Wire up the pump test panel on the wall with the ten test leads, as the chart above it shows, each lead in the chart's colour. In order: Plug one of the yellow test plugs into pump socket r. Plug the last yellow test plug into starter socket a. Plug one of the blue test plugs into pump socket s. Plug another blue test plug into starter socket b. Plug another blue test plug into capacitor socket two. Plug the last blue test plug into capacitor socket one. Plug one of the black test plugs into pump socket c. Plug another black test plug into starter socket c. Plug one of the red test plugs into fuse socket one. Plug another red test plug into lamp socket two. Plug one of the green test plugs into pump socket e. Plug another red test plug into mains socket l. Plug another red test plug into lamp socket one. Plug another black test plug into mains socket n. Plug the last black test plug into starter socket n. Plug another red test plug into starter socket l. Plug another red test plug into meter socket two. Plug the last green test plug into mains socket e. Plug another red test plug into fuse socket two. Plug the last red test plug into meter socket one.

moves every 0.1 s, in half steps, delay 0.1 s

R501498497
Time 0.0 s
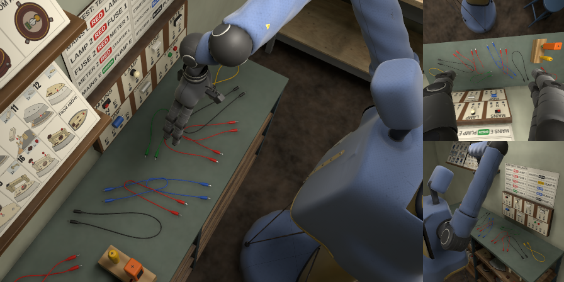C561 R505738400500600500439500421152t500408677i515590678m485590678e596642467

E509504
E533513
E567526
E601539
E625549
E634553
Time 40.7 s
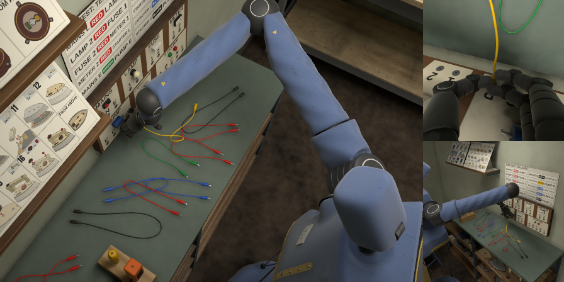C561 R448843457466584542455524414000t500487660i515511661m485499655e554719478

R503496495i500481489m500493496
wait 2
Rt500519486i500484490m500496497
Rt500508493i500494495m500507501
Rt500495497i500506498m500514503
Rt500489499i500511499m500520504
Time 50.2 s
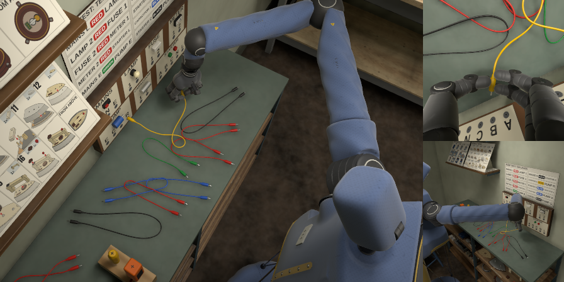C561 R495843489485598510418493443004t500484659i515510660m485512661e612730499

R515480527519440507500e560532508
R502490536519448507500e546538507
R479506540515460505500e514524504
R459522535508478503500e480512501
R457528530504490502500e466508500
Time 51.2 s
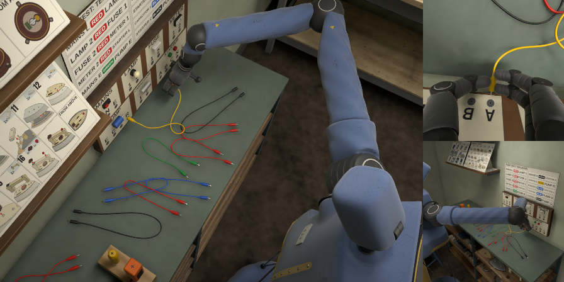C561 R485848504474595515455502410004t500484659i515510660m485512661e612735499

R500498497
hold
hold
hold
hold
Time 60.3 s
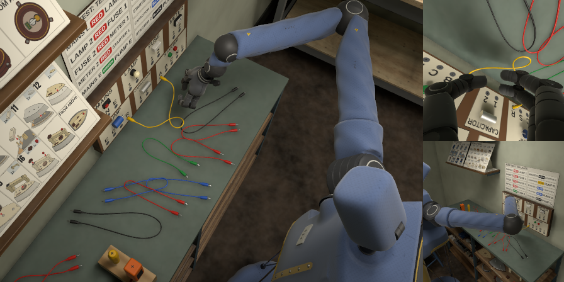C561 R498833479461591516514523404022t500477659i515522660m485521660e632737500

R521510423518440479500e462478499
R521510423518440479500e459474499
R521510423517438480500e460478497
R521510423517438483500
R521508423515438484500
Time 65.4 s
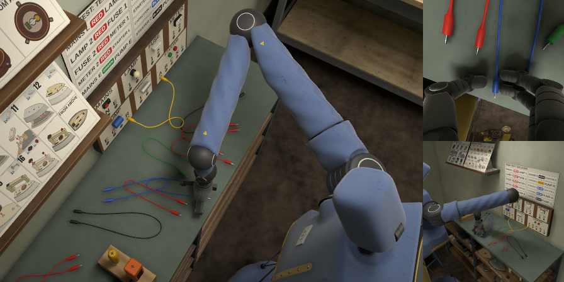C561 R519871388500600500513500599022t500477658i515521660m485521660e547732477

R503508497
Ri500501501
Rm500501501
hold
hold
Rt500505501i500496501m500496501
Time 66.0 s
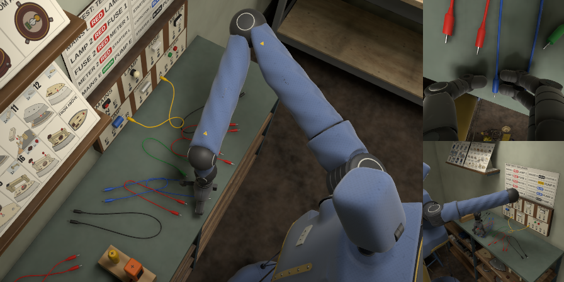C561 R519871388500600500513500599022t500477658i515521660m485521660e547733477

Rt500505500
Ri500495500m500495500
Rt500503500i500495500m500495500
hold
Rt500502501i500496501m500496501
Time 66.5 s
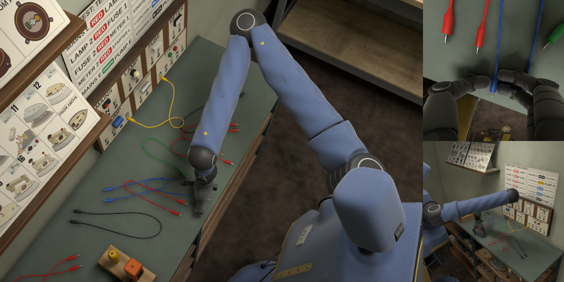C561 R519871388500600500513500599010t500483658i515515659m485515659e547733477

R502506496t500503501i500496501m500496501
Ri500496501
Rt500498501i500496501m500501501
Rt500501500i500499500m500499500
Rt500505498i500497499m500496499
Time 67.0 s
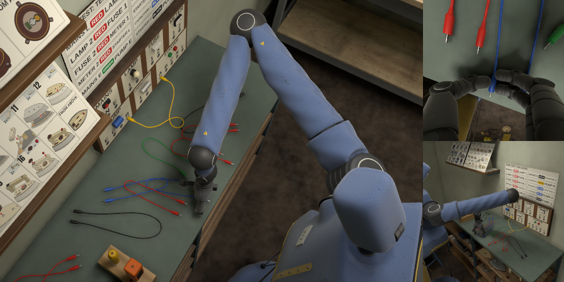C561 R519871388500600500513500599006t500483658i515512659m485513659e547733477

Rt500508496i500495497m500494497
R502502496t500509496i500494497
R502494496m500493498
R502484496
R503478497
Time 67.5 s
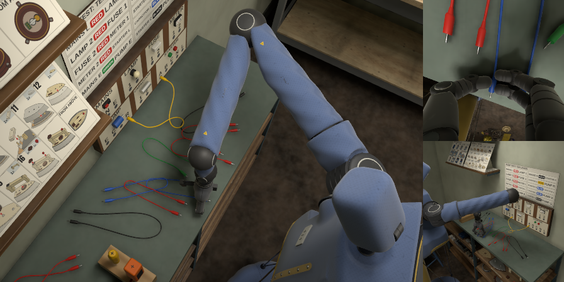C561 R519870388500600500513500599003t500486657i515511659m485512660e547732477

R503472497
R502468499t500507497i500493498m500492496
R500472497
R500484497
hold
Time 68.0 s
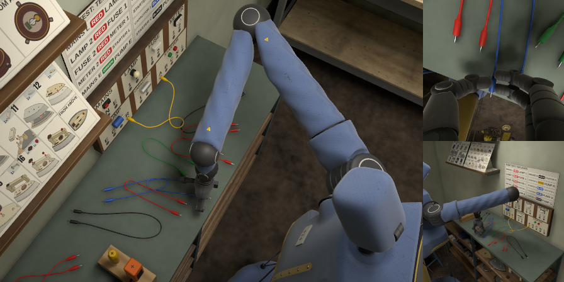C561 R519864388500600500513500599003t500486658i515510660m485512660e549728478

Rt500508496i500493496m500491496
hold
R502504496
R502516496e500512506
R500524497e497518503
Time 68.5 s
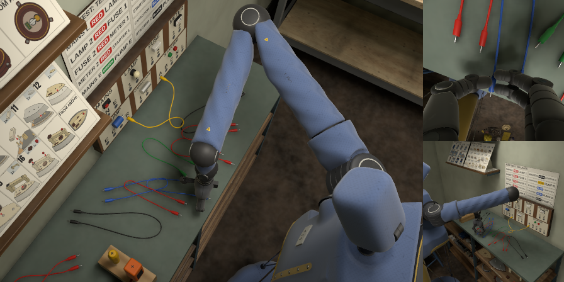C561 R519866388500600500513500599002t500486658i515510660m485512660e549729477

R500526500e500522506
R502522499e501522504
R502516499e504516507
R502510496
hold
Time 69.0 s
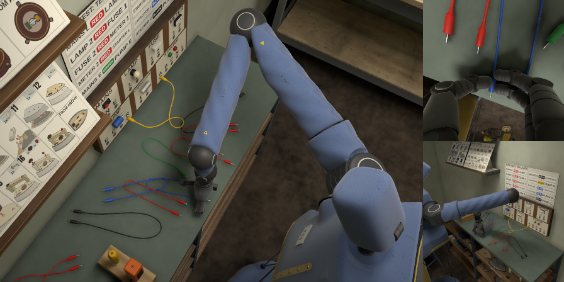C561 R519871388500600500513500599002t500486658i515510659m485511660e547732477

hold
Rt500505498i500496499m500494498
Rt500503499i500498499m500496498
hold
Ri500498500m500497499
Rt500499500i500501500m500500499
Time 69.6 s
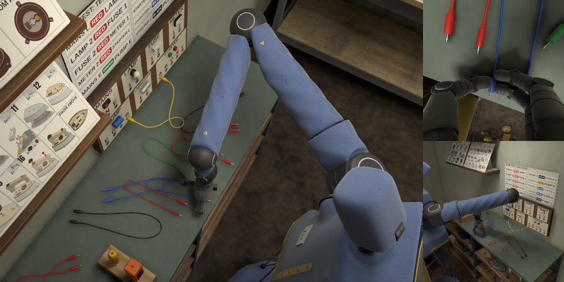C561 R519871388500600500513500599003t500486657i515510659m485512660e547732477

Rt500494501i500507501m500506500
Rt500491502i500511501m500509500
Rt500492502i500511501m500509500
Rt500493501i500509501m500509501
Rt500494501i500507501m500507501
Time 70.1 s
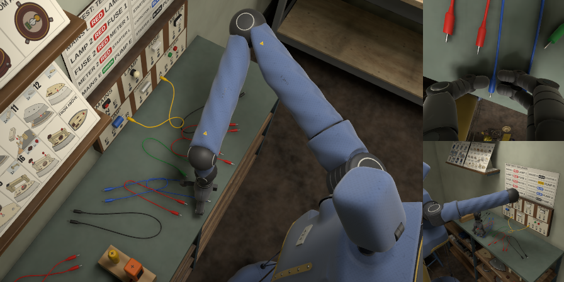C561 R519871388500600500513500599018t500479658i515520659m485519659e547733477

hold
Ri500504502m500504502
Rt500498502
Rt500502501i500501501m500501501
Rt500506499i500498500m500498500
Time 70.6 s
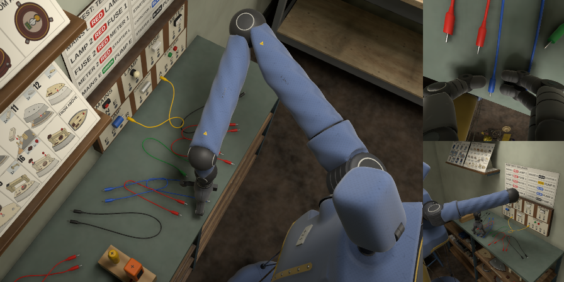C561 R519871388500600500513500599026t500475658i515523659m485523659e547733477

Rt500508497i500495498m500495498
Rt500509496i500494498m500494498
Rt500507497i500495498m500495498
Ri500496499m500496499
R500498497t500503500i500497500m500497500
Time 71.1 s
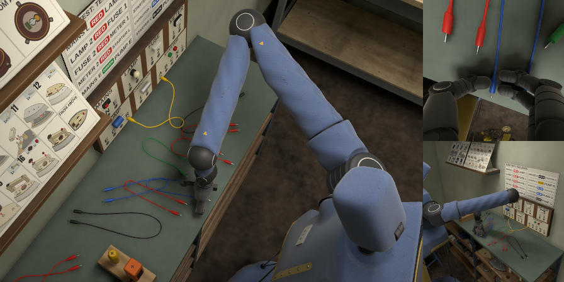C561 R519872388500600500513500599010t500486655i515518657m485518657e547733477

Rt500503500i500497500m500497500
Rt500503500i500497500m500497500
R502496499t500501501i500498501m500498501
R502490499t500499502i500500501m500500501
R500484497i500500501m500500501
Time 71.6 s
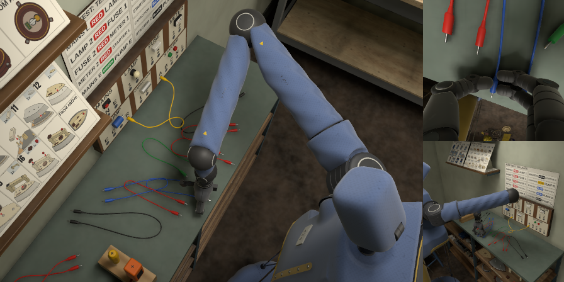C561 R519871388500600500513500599005t500488656i515515658m485516658e547733477

R500478497t500500501m500499501
R502476496t500501500i500499500m500499500
R503470497t500502500i500498500m500498500
R502468499t500503502i500497502m500496501
R502478499i500497502
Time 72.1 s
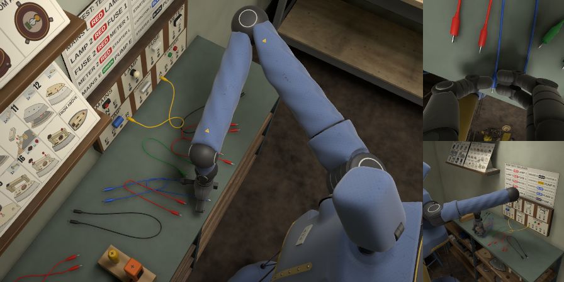C561 R519865388500600500513500599004t500488657i515514659m485514659e549728478

R500492497t500503501i500496501m500496501
Ri500495500m500495500
Rt500500499i500499499m500499499
Rt500503498i500497498m500497498
Rt500507496i500495497m500495497
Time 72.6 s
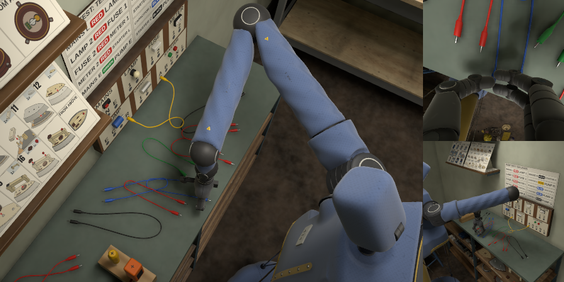C561 R519864388500600500513500599000t500491658i515510660m485509660e549728478

Rt500505497m500496498
Rt500496500i500503500m500503500
Rt500486503i500511501m500511501
Rt500483504i500514502m500514502
Rt500487501
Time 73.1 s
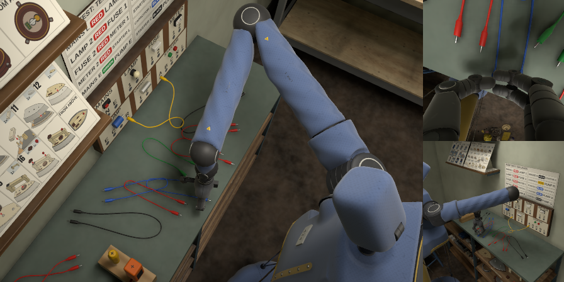C561 R519864388500600500513500599004t500486658i515513659m485513659e549728478

Rt500494500
hold
hold
hold
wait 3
R502504499500506497500
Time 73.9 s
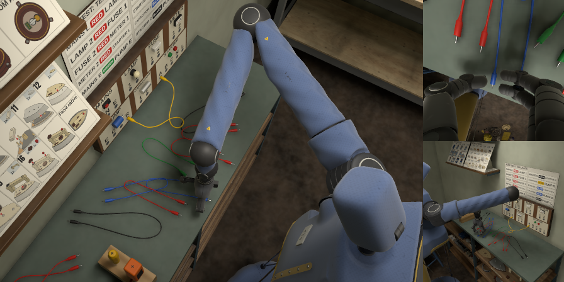C561 R519864388500600500513500599022t500477659i515521660m485521660e549728478

R500512500500514494500
R500518500499514493500
R502522499499510496500
R502520496
R501518492
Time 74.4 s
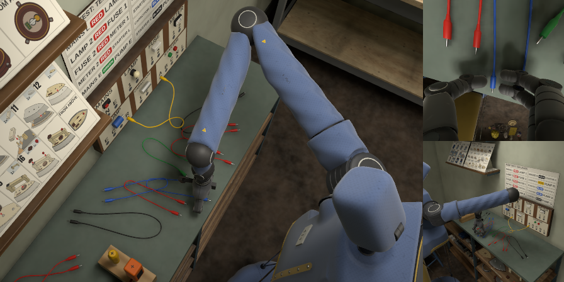C561 R519869388504600499522500597022t500477659i515521660m485521660e548732477

R499514490
R499512490
R499508493
R500510494
Ri500501501
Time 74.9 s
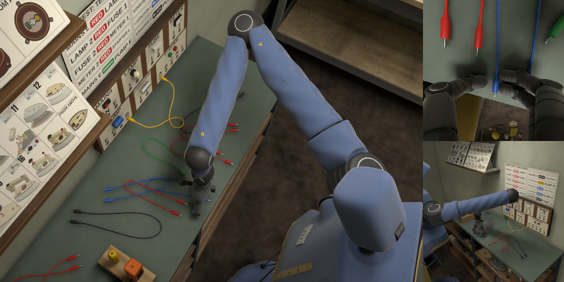C561 R519871387504600499522500597021t500478658i515521659m485521660e546734476

hold
Rt500498501i500501502
Rm500501501
Rt500498502i500501503
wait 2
R502502496t500497502i500501503
R505498496i500501504
R505504496
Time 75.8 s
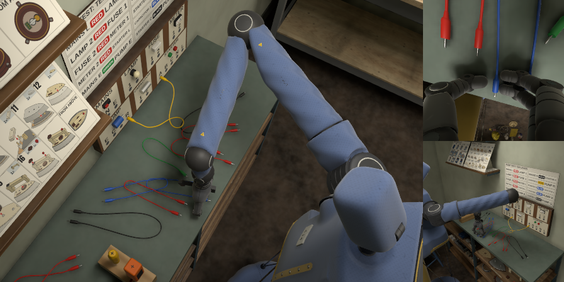C561 R519871387504600499522500597022t500477658i515522659m485522660e546734476

R505510496
hold
Rm500499500
hold
R503510497t500500502
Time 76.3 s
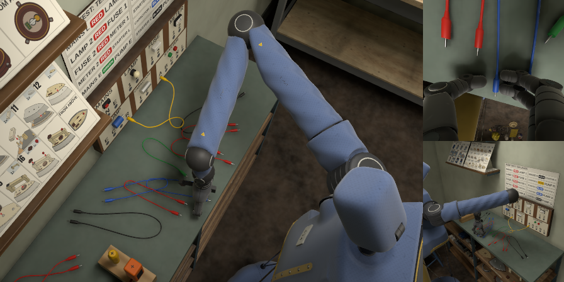C561 R519871387503600500522500597023t500476659i515521660m485522660e546734476

hold
Ri500502504
hold
Rt500504501i500497502m500496500
Rt500505500i500495501m500495500
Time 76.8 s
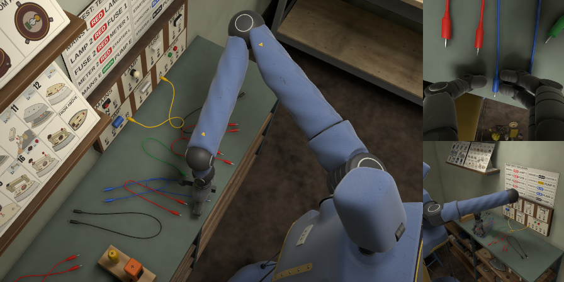C561 R519871387503600499522500597023t500476659i515522660m485521660e546734477

Rm500495500
Rt500503500i500496501m500495500
Rt500503500i500496501m500495500
Ri500496501m500495500
Rt500503500i500496501m500495500
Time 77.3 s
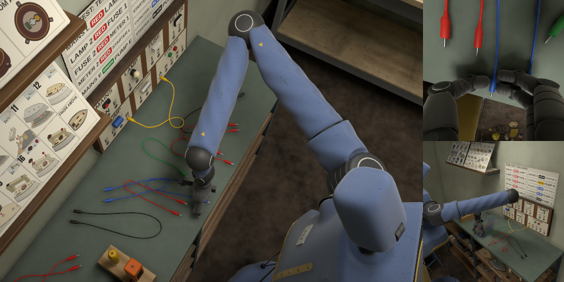C561 R519871387504600499522500597010t500482658i515516659m485514660e546734477

Rt500500501i500497502m500496501
Rt500498501i500497502m500501501
Ri500497502
Ri500496501
hold
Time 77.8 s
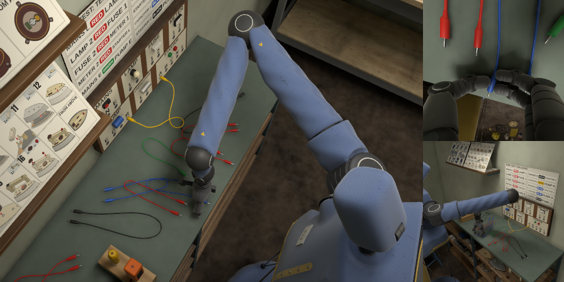C561 R519871387504600499522500597007t500482658i515512659m485511659e546734477

Rt500501500i500501501m500499500
Rt500505499i500499500m500497499
Rt500508497i500496498m500494497
Rt500509496i500495498m500493497
R502506496t500508497
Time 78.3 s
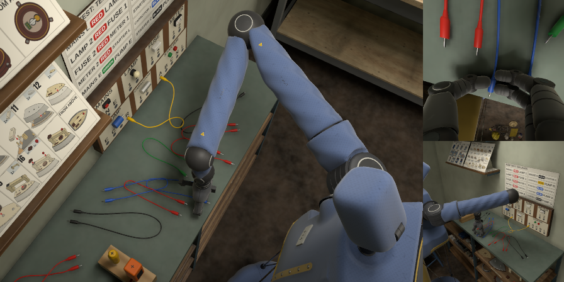C561 R519871387504600499522500597005t500484657i515511658m485511659e546734477

R502498496e502500499
R502490496e505490503
R503484497
R503476497t500508496i500494498m500492497
R503470497
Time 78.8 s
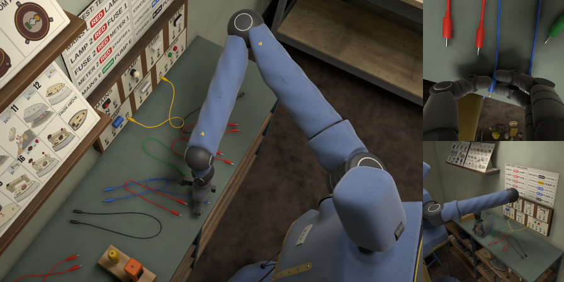C561 R519869386504600499522500597004t500485658i515511659m485511659e546732476

R500466497
R500478497
R500492497t500508496i500493497m500491495
hold
hold
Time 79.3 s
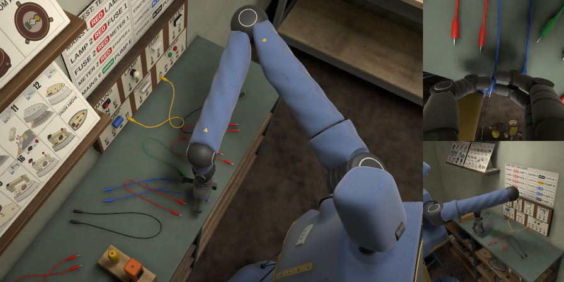C561 R519865386504600499522500598003t500486657i515510659m485511661e547729477

hold
R502480499500502500500t500509495i500492496m500490495
R502460499t500510495
R498444501500504500500e528462508
R498440504500508500500i500492496m500489495e533458508
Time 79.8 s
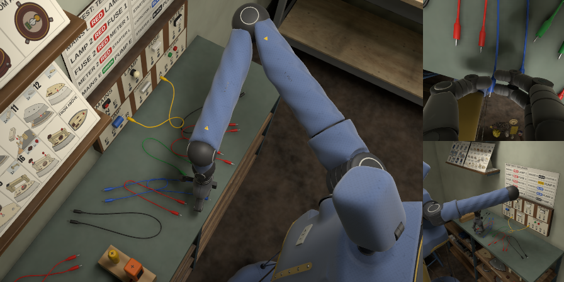C561 R519859387504600499523500597003t500486658i515510660m485511661e550724477

R498430507500514500500e543456513
R498422510500516500500e549452513
R498414513498518501500e558452515
R496406514498522501500e567448516
R496396517498526501500e571450515
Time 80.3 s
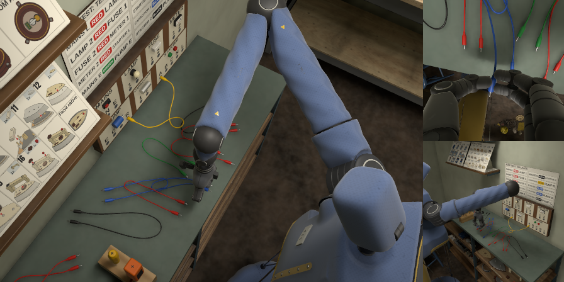C561 R518840390502600497537502593002t500486658i515510660m485511661e563710480

R493388519498530501500e578450514
R490380522497534503500e588452516
R485378526493540504500e598460518
R479376531485548507500
R473380536479556510500
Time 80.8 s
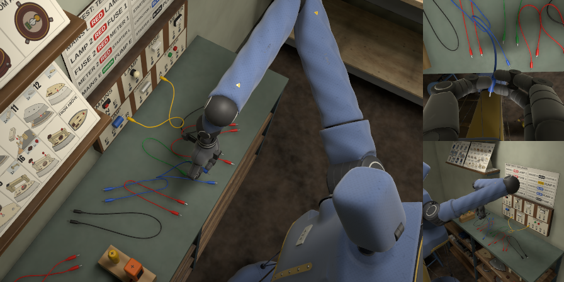C561 R515809396497600493564508576002t500486658i515510660m485511661e588698485

R470396539476560515500
R465416536478564517500e605534533
R461454534482566516500e574534523
R457492530486568512500e539534517
R453524528491572511500e512532514
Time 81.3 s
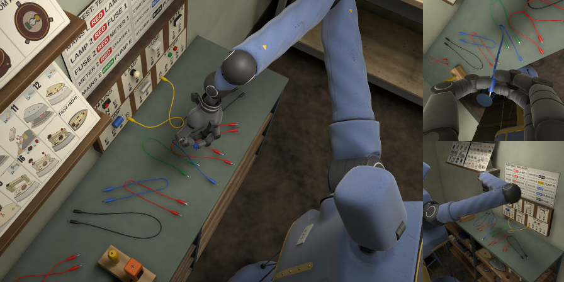C561 R506789406476595482592529527002t500486658i515510660m485511661e609705491

R453544528495572510500e487526509
R454556527498572510500e463516500
R453560525501574507500e441500493
R452560524504574505500e412488481
R449562523507576502500e386482469
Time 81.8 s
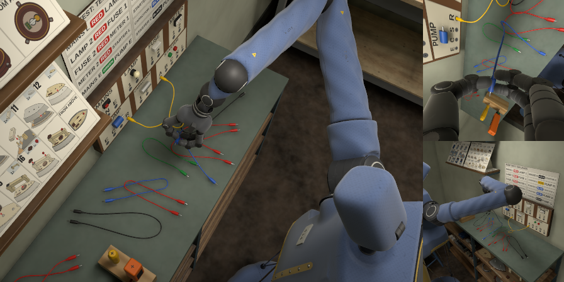C561 R493802415463593500587535464002t500486658i515510660m485511661e596705489

R447562525509578498500e364478454
R447562525509578495500e357480442
R447562525508578493500e356488435
R450560525508576493500e364496433
R451560526506574495500e377476419
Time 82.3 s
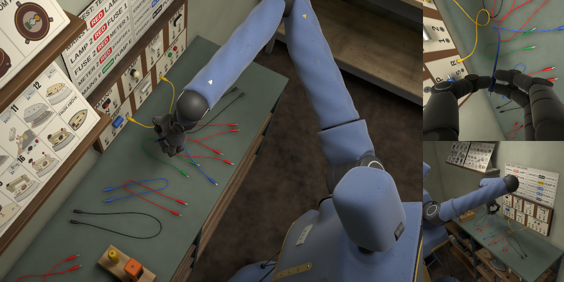C561 R479818423476593527544535418002t500486658i515510660m485511661e560700474

R453558525506572498500e390464410
R454550524507564502500e407488427
R457548524507558508500e425520454
R457550530508550509500
R455548534507540508500
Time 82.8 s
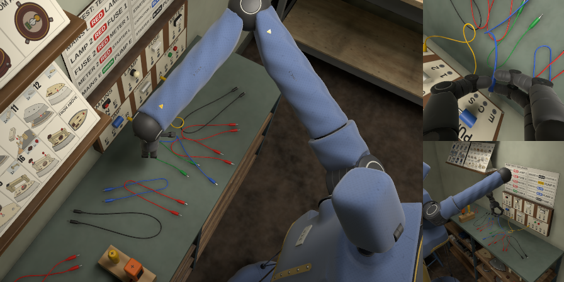C561 R467833430496592540490539409002t500486658i515510660m485511661e537699458

R455546534505528506500
R458538531505518506500
R465530530504510505500
R470524526
R476518524501500502500
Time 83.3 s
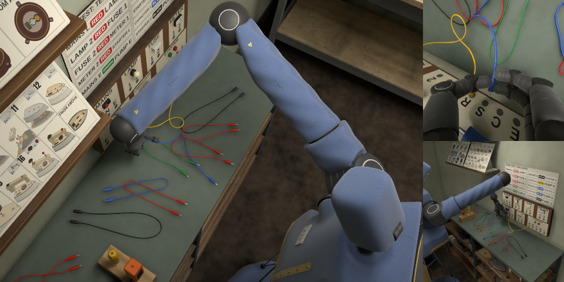C561 R456844440501590543470542414002t500486658i515510660m485511661e529709455

R480514517e490516498
R486508512e493510498
R492504507
R497500503
hold
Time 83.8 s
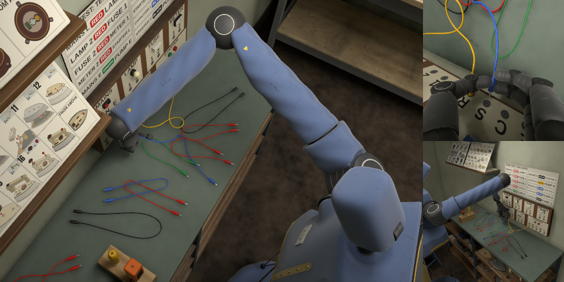C561 R451847444501590544470542414002t500486658i515510660m485511661e528711455

R500498497
hold
hold
hold
hold
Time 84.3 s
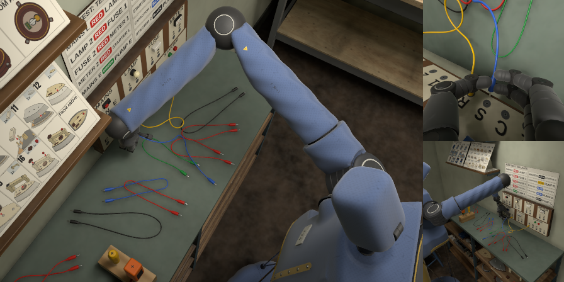C561 R451847444501590544470542414002t500486658i515510660m485511661e528711455

hold
hold
R496488501
R490482504
R487486503
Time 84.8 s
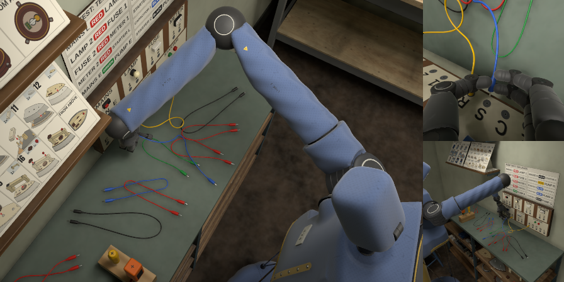C561 R450846445501590544470542414002t500486658i515510660m485511661e528711455

R487494503
R488498505
R491498505
R495498504
R497498500
